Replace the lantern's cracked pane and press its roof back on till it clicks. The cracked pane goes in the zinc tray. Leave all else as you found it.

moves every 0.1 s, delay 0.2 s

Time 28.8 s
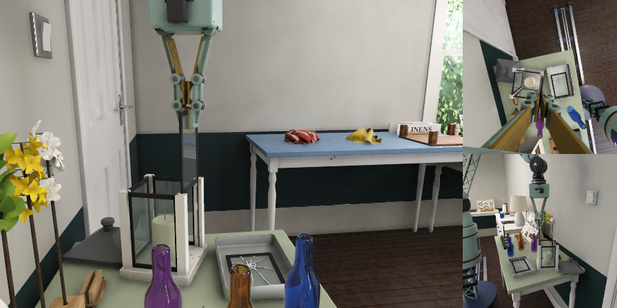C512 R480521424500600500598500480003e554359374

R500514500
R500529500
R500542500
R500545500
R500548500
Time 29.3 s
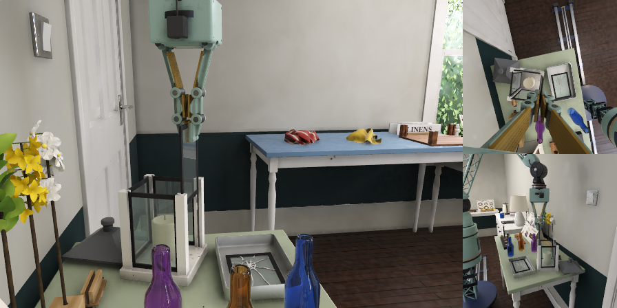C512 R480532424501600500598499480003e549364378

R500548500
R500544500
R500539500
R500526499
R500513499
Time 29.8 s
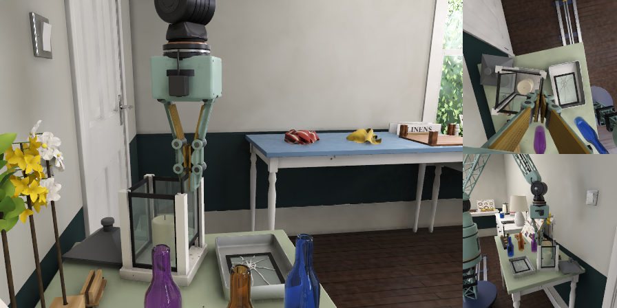C512 R480557424500600500598499480003e536376386

R500504500
hold
hold
hold
R500500500500500500516
hold
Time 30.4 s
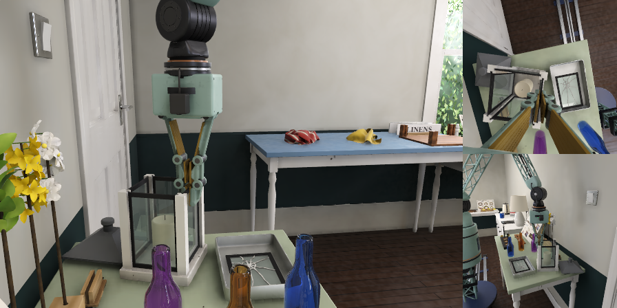C512 R480560424500600500598500480003e535377387

hold
hold
hold
hold
hold
hold
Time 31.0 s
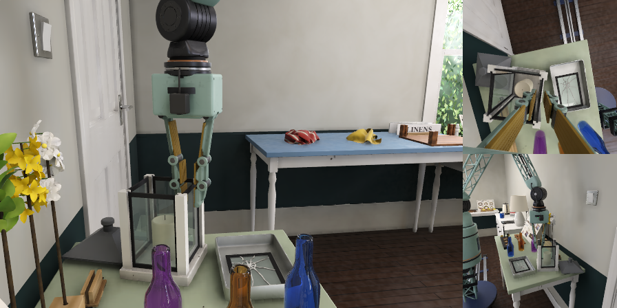C512 R480560424500600500598500480022e535377387

R500493500
R500485500
R500476500
R498472501500500500534
R487473504502499500500
R473478508504497500500
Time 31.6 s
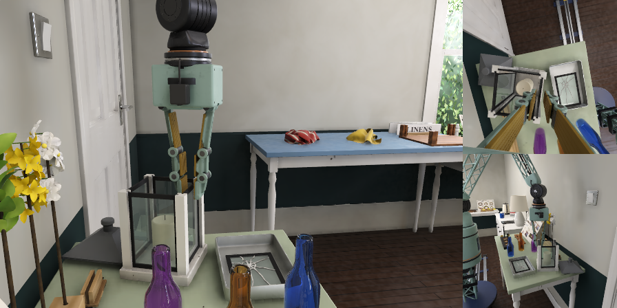C512 R480553424499600500598501480022e539372384

R460489512506496499500
R453497515507495499500
R450501515508495500500
R450501515509495500500
R450500515509495501500
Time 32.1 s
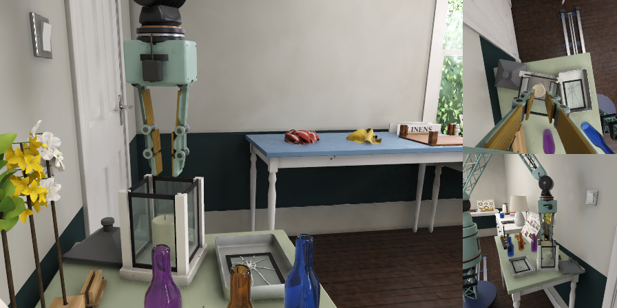C512 R462545430500600509599501487045e531377380

R449503515509495501500
R451506515510495501500
R455513513511494501500
R468529510511494501500
R483542506510495501500
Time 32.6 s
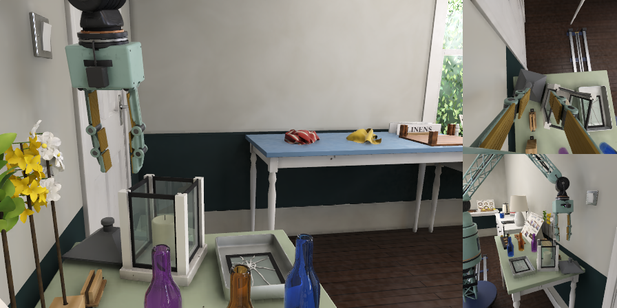C512 R436546438501598522600500496056e516390378

R492546502509495501500
R497541501507496502500
R499532500505498502500
R500525499
R500514499
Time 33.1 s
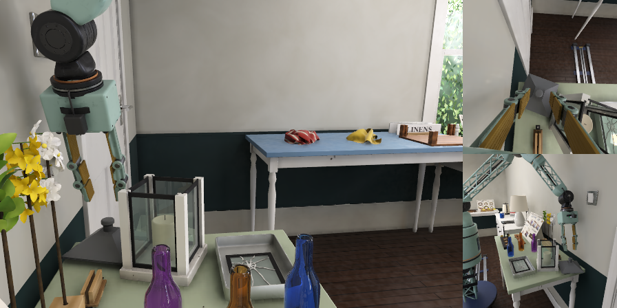C512 R429566440499594535600500503056e504402378

hold
hold
hold
R500509503500500500490
R500518506
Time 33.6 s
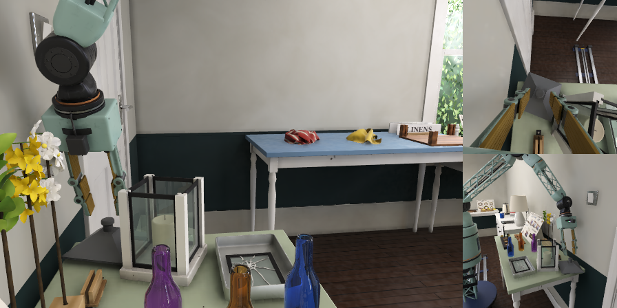C512 R429571440498593536600500504056e503404378

R499525508
R499523508500499500500
R499516505
R499508503
R500501501
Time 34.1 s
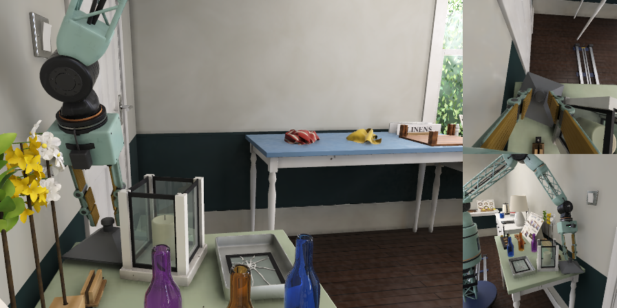C512 R429581443499593536600499504046e499412382

hold
hold
R500500500500500500460
R500500500500500500460
R500500500500500500460
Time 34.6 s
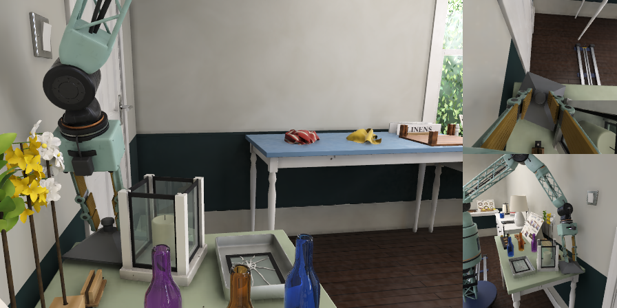C512 R429582444498593536600500505046e499412382

R500499500500500500460
R500500500500500500471
R500500500
hold
hold
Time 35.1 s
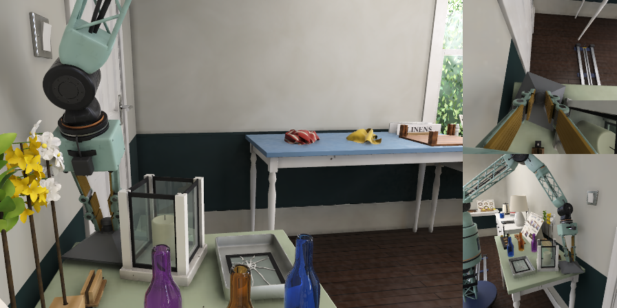C512 R429582444498593536600500505028e499412382

R500486500
R500471500
R501455499
R500449500
R501445500
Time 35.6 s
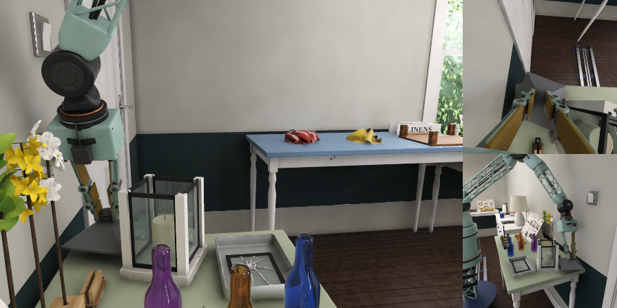C512 R429572444498593536600501505028e503405380

R501444500
R501445500
R502445499
R507447497
R515453493
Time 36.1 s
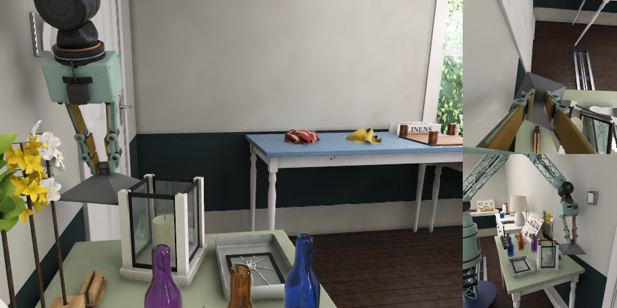C512 R430542443498593536600500505028e515389375

R530471487
R543489481
R550499478
R551499476
R549499477
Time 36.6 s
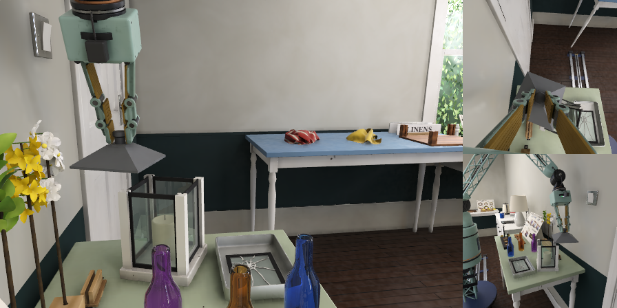C512 R447529436496593537600502505028e530372368

R545502480
R531510486
R516517493
R505518499
R501513500
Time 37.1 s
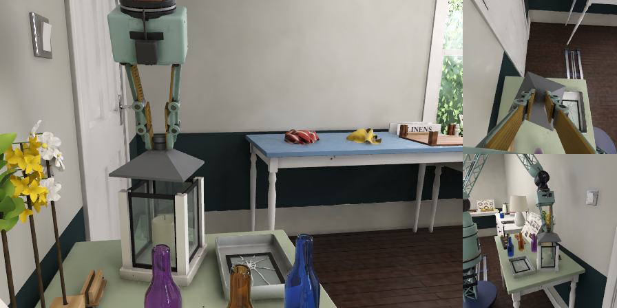C512 R466532427496593537600502505028e540364364

R499508500
R499506500
R500504500
hold
hold
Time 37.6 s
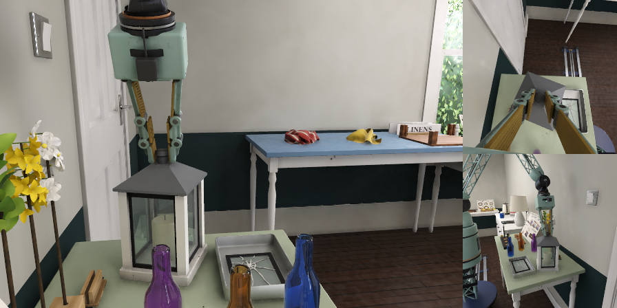C512 R466538427498593536600500505028e536368365

R500503500
R500505500
R500508500
R500510500
hold
hold
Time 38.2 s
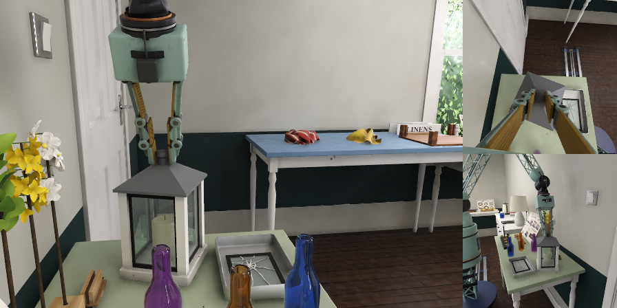C512 R466538427498593537600500505028e535368365

R500506500
R500503500
R500501500
R500499500
R500498500
hold
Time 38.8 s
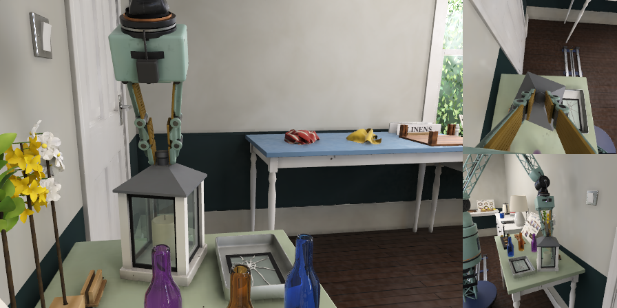C512 R466538427498593536600500505028e536368365

hold
R500499500
R500500500500500500520
hold
hold
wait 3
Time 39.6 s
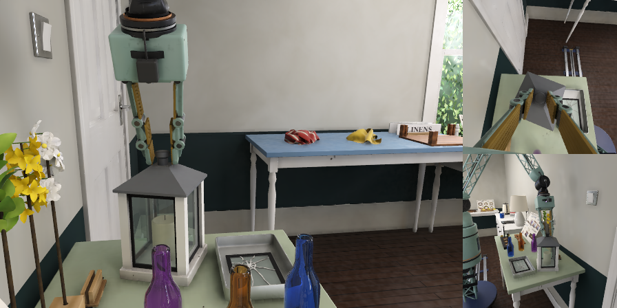C512 R466538427498593536600500505048e536368366

R500499499500500500512
R500491497
R501480493
R501468489
R501461487
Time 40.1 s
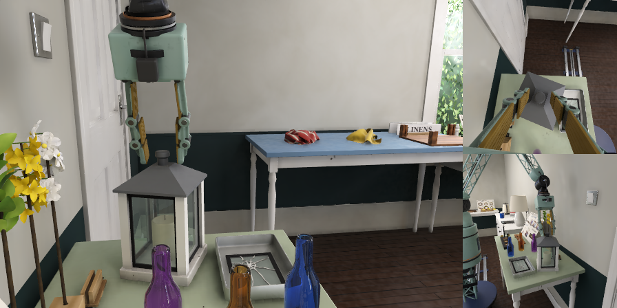C512 R466536426498593536600500505060e538366364

R501459486
R501460487
R500468490
R500478493
R500490496
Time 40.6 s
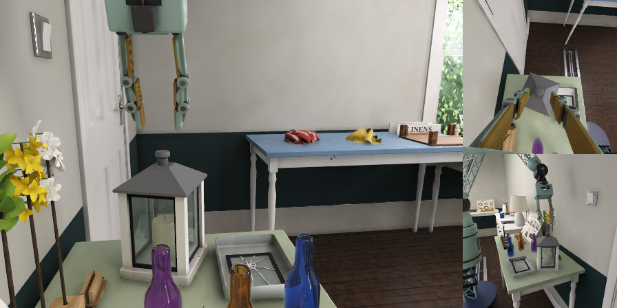C512 R467515419497593536600501505060e550356355

hold
hold
hold
hold
hold
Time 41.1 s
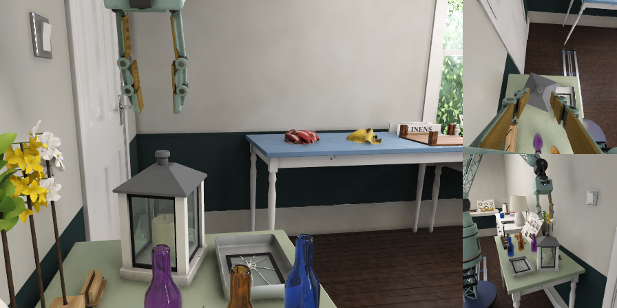C512 R467511418498593536600500505060e551355354

hold
hold
hold
hold
hold
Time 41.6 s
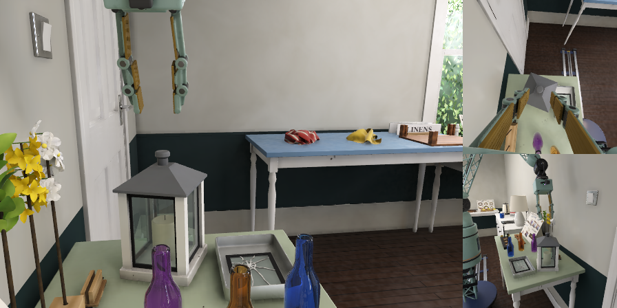C512 R467511418498593536600500505060e551355354

hold
hold
hold
hold
hold
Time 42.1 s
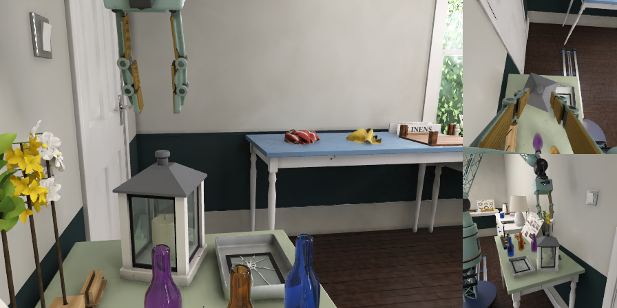C512 R467511418498593536600500505060e551355354

done
